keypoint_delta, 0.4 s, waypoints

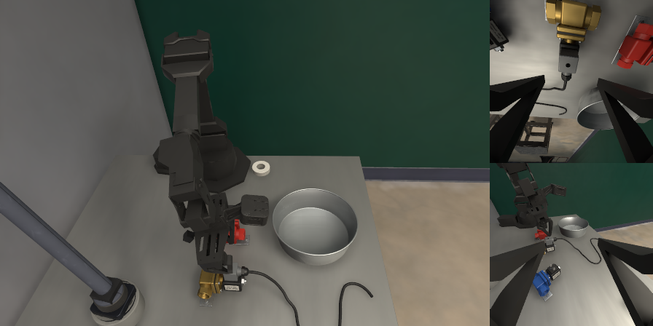R -94 469 121, 44 24 87, 90 -8 -43, 66. L -75 578 375, 25 97 2, 2 -2 100, 66. Camera 698, -5 66 75, 100 8 0

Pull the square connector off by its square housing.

R500500500 L500503497502500483499499515
